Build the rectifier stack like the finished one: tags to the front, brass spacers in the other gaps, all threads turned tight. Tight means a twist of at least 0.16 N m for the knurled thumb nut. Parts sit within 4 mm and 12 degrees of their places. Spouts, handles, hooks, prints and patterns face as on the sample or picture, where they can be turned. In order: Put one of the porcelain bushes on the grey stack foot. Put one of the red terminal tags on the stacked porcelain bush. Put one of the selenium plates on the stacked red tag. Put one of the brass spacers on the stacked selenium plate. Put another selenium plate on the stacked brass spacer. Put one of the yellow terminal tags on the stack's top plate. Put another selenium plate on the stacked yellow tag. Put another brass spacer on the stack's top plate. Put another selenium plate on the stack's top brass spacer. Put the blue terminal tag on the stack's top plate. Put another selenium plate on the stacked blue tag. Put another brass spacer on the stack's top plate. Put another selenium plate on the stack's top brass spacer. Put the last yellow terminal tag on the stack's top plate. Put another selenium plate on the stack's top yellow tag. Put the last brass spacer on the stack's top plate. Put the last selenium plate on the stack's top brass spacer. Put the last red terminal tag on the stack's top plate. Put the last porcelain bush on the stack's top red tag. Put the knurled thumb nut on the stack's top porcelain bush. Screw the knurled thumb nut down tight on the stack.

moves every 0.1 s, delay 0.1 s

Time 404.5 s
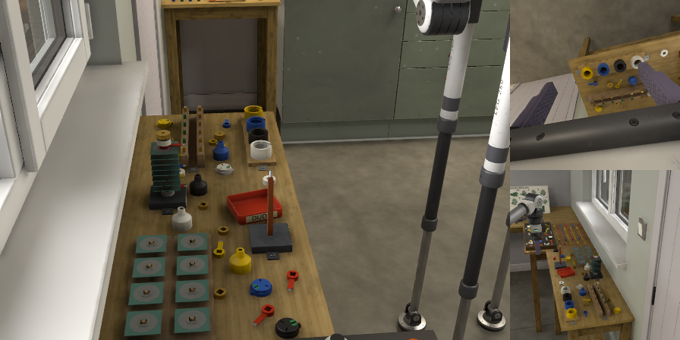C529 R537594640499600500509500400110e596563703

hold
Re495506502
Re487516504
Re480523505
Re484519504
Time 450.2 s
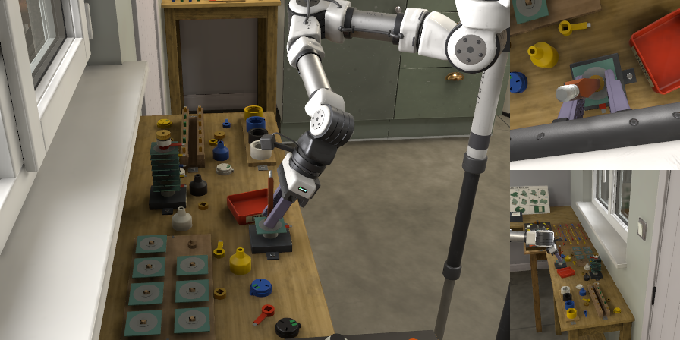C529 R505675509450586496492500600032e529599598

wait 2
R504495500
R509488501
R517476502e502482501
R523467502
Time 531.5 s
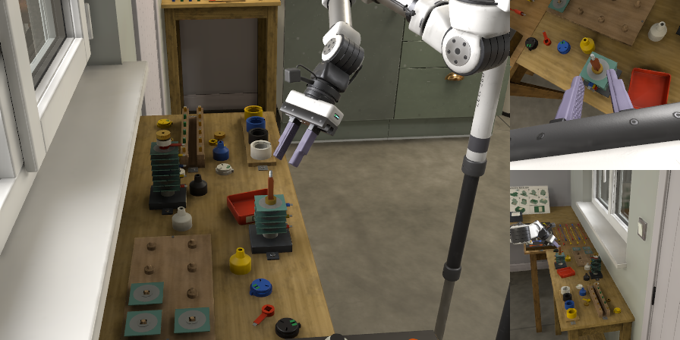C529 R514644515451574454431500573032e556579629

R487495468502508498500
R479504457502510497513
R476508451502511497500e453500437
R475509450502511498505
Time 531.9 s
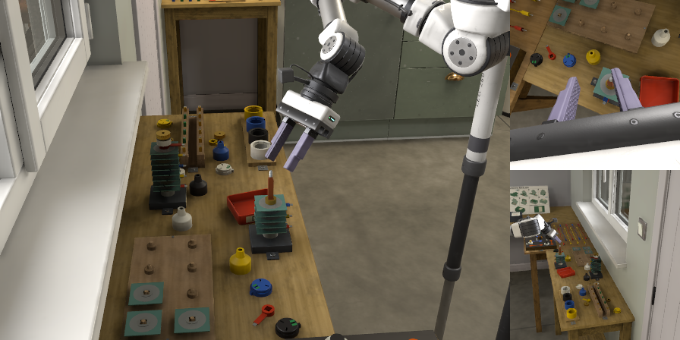C529 R508642502449577462440500580045e545576616

R475509449502511498500
R476509449502511497505
R476509450502512497500
R475509450502512498504
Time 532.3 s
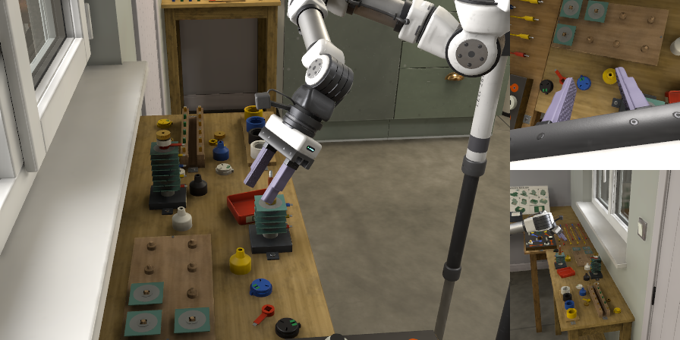C529 R499645482447580472453500589054e530578590

R475509450501511498500
R475510450501511497507
R475510452501511497500
R476512454501511497500
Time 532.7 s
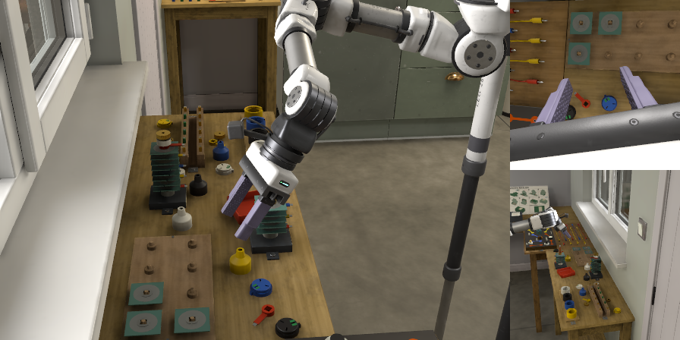C529 R489649462447583482468500595065e524583565

R476518462501510498500
R477527472501509498500
R478536486500508498500
R480541494500507498500
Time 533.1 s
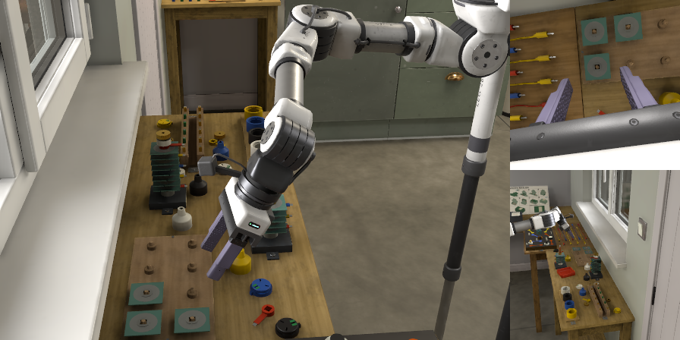C529 R480657447449585491482499598065e525591543

R481543500500507499500
R484539499500506499500
R488530500500504499500
R493518500500502500500
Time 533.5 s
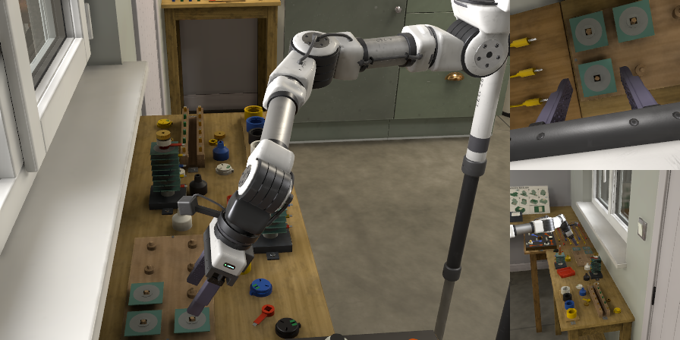C529 R473673447450587496491500600065e526602535

R496508501
R499503500500501500500
hold
hold
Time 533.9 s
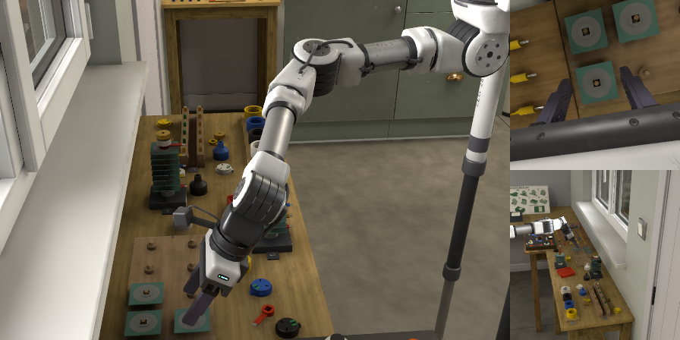C529 R471676447450587497493500600065e527605534

hold
R500503500
R500507500
R500513500
R500516499
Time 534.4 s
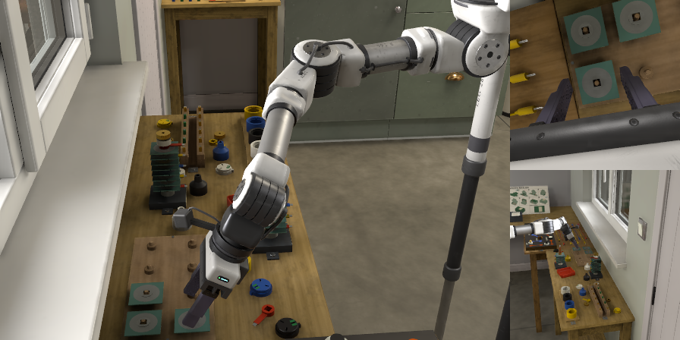C529 R472678447450587497493500600065e527606533

R500514499
R500509500
R500504501
R500502500
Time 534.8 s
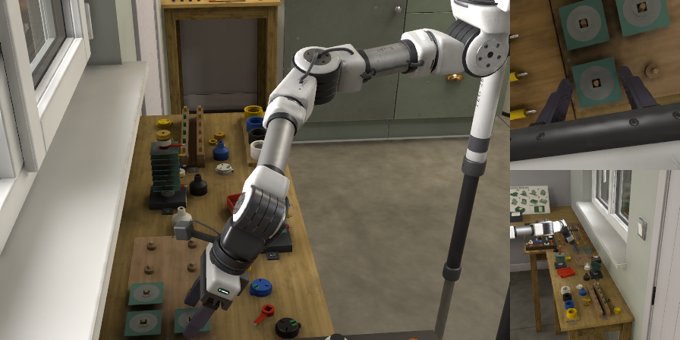C529 R471683446450587497493499600065e527609532

hold
R500500500500500500484
hold
hold
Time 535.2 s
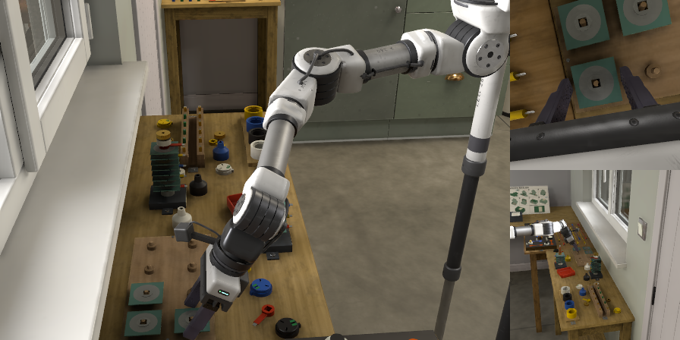C529 R472683446450587497493500600065e527609532

hold
hold
hold
R500497500500500500490
R501492500
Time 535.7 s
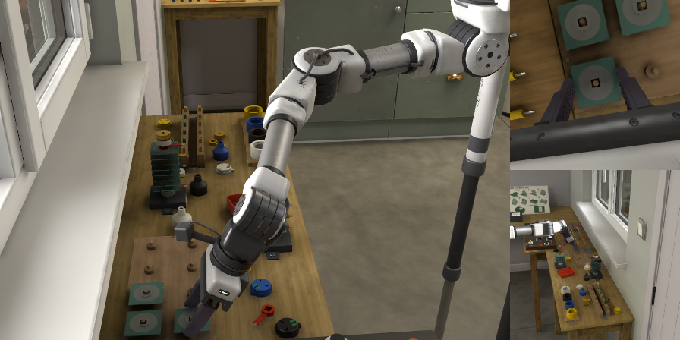C529 R472683447450587497493500600057e527609532

R504483503
R508475508
R513469518
R518468529e491471535
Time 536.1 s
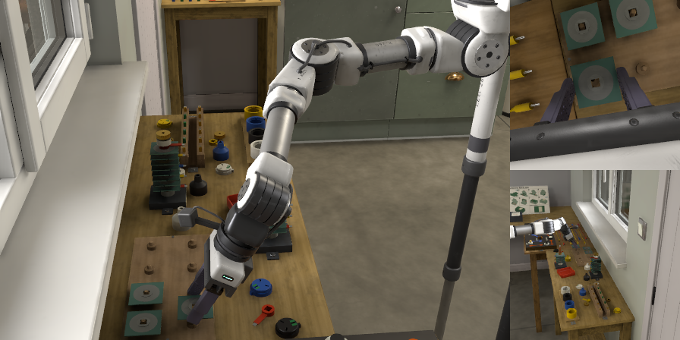C529 R474676449450586496492500600057e526605535

R521468539e492467544
R523470545e494471549
R524472547e498472551
R524472547e501473550
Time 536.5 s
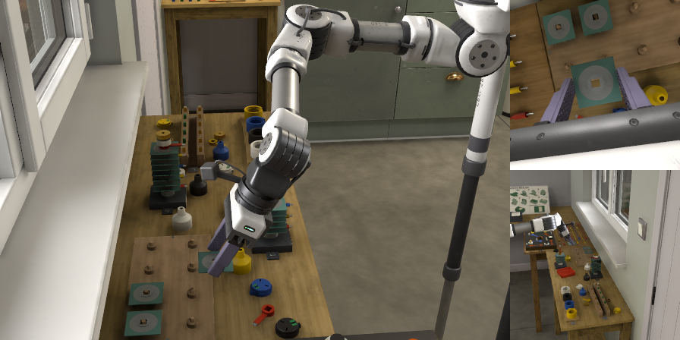C529 R482663464450586496492500600057e523593552

R523471547
R523470547
R523472547500500499500
R524473547
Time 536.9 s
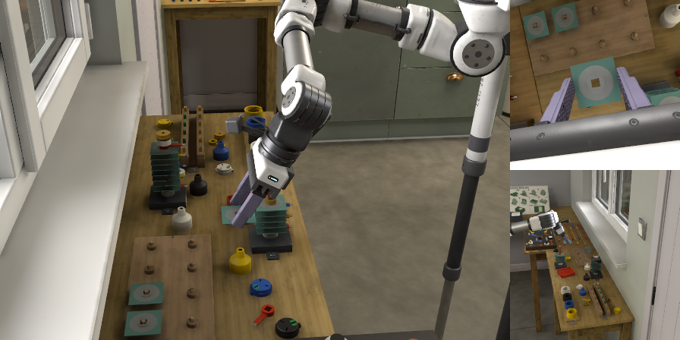C529 R492652483450586496492500600057e525583571

R523475546
R522480543e516491545
R519490538e512507541
R516498532e510510535
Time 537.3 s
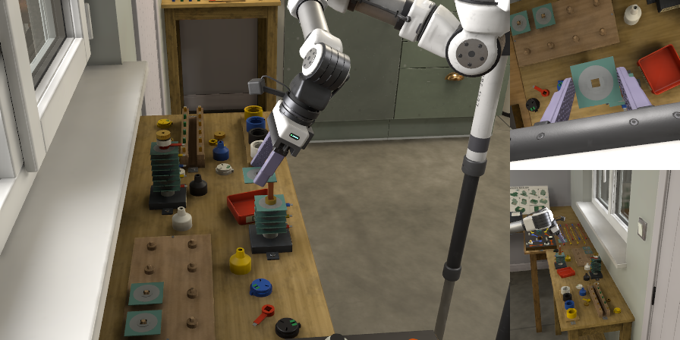C529 R501643500450586496492500600057e531575590

R512503522e507506523
R507503514
R503503506
hold
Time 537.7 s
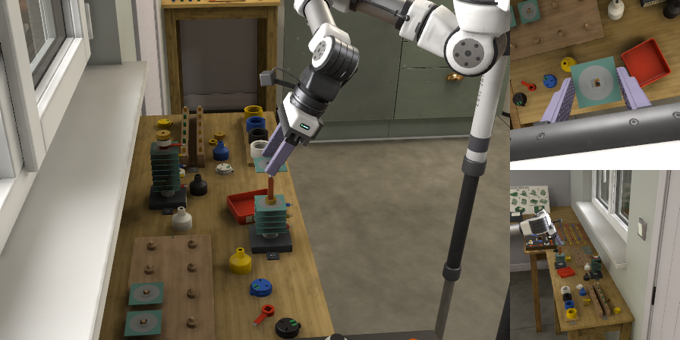C529 R505644509450587496492500600057e534578600

hold
hold
R501501500
R500503500
R500506499
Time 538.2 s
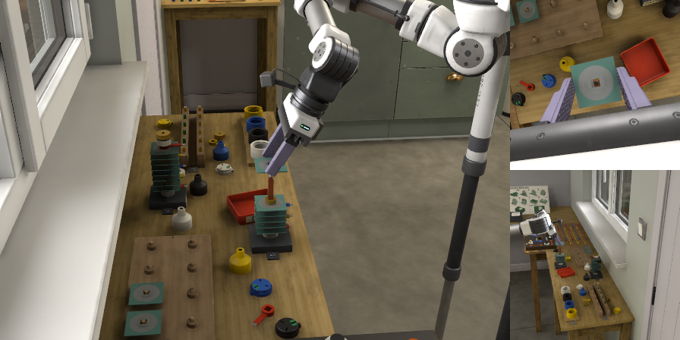C529 R505644509450587496492500600057e534578601

R500509499
R501513499
R501516500
R500520500
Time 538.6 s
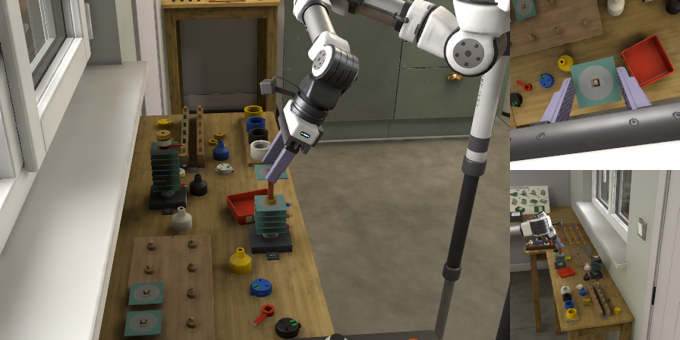C529 R505648508450587496492500600057e533580600

R500524500
R500526500
R500524500
R500517500
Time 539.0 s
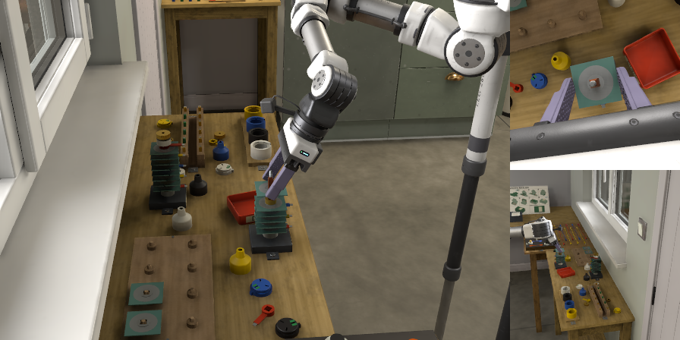C529 R505658509450587497492500600057e532585599

R500510500
R500504500
hold
hold
